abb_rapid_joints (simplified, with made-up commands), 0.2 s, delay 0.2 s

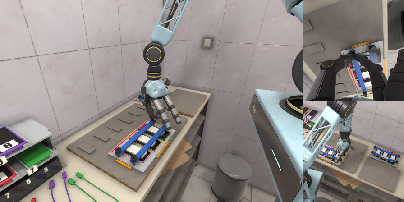R joints 43 36 28 129 -42 24 -133, 525 -162 78, 0 0 -100, -88 47 0, 0, tips 0 -12 176, 30 124 157, 0 10 179, -30 125 157. Torso joints 481. Camera 309 418 447, 33 -84 -43, -93 -37 1
MoveAbsJ [43.3,36.1,27.9,128.8,-41.7,24.4,-133.0], v10, fine, tool0;
g_MoveTo 0.0;
Set_thumb [0.0,-12.2,175.9];
Set_index [30.3,124.4,157.1];
Set_middle [0.0,9.9,178.7];
Set_ring [-30.3,124.6,156.7];
Set_torso [480.6];

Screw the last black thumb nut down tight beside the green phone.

MoveAbsJ [32.2,34.0,15.6,128.2,-25.1,21.2,-94.3], v300, fine, tool0;
Set_thumb [0.0,8.5,164.7];
Set_index [30.3,112.4,166.7];
Set_middle [0.0,-24.3,158.3];
Set_ring [-30.3,112.7,166.4];
